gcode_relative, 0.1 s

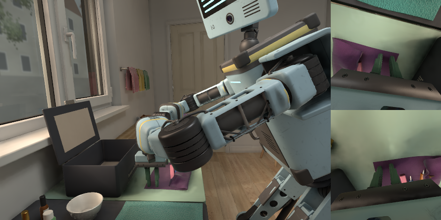R 474 -106 13, 0 -1 -100, -100 -1 0, 20. L 487 99 13, -1 0 -100, 100 -1 -1, 20. Base. Camera 332 792 389, 13 -98 -14, -99 -13 -5

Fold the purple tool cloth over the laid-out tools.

T1 G91 G1 X1.0 Y0.2 Z-0.1
T2 G91 G1 X0.6 Y0.0 Z-0.9
